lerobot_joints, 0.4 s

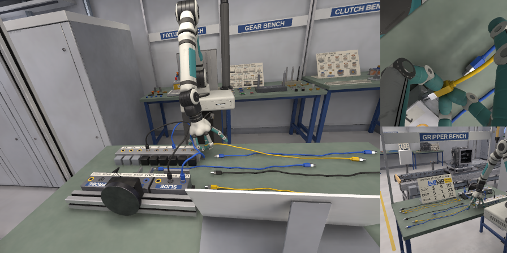R joints 2 20 132 28 31 -23, 447 50 40, 1 24 -97, 100 -6 0, 11, tips 0 -15 133, 90 -29 145, 8 11 132, -5 11 132, -100 -33 140. Torso joints 659. Base. Camera 1152 86 473, -90 -14 -41, -10 99 -11
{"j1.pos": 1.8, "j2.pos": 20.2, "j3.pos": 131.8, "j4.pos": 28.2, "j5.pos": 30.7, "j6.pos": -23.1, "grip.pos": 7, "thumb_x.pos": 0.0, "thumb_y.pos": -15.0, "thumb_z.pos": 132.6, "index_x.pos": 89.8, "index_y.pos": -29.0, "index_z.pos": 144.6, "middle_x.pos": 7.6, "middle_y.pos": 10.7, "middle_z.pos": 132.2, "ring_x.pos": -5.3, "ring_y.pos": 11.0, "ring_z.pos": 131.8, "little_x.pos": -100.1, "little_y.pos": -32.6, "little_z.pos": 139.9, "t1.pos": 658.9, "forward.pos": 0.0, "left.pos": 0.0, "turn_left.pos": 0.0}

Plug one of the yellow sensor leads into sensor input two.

{"j1.pos": 2.4, "j2.pos": 19.4, "j3.pos": 131.5, "j4.pos": 27.3, "j5.pos": 31.8, "j6.pos": -22.9, "grip.pos": 0, "thumb_x.pos": 0.0, "thumb_y.pos": -4.0, "thumb_z.pos": 123.7, "index_x.pos": 90.0, "index_y.pos": -28.9, "index_z.pos": 144.5, "middle_x.pos": 2.2, "middle_y.pos": 2.3, "middle_z.pos": 125.5, "ring_x.pos": -1.3, "ring_y.pos": 2.4, "ring_z.pos": 124.5, "little_x.pos": -99.8, "little_y.pos": -32.6, "little_z.pos": 140.1, "t1.pos": 658.9, "forward.pos": 0.0, "left.pos": -0.1, "turn_left.pos": 0.0}
